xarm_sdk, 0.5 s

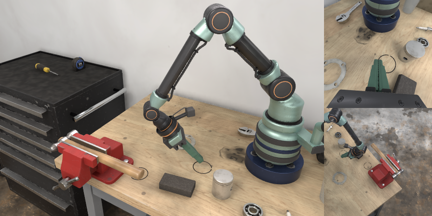R 242 -42 46, -62 11 -77, 18 98 -1, 0. Camera 517 614 618, -20 -85 -48, -97 23 -1
arm.set_servo_cartesian([242.4, -42.5, 46.0, -179.5, -39.4, 169.3])
arm.set_gripper_position(4)

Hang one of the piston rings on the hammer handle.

arm.set_servo_cartesian([252.6, -34.5, 70.3, -174.9, -28.5, 161.7])
arm.set_gripper_position(0)
